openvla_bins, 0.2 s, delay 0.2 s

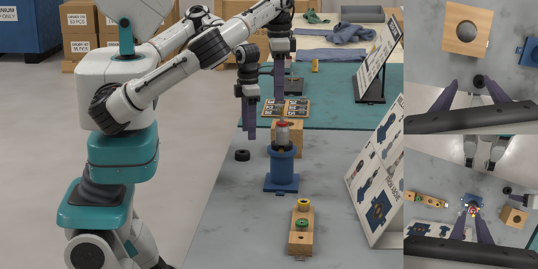R 215 -111 1854, 4 94 34, 2 -34 94, 26. L 154 -9 2163, 3 94 34, 15 33 -93, 76. Base. Camera 805, -3 -94 -34

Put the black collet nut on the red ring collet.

106 136 101 128 128 129 131 124 146 127 128 128 128 152 128 128 128
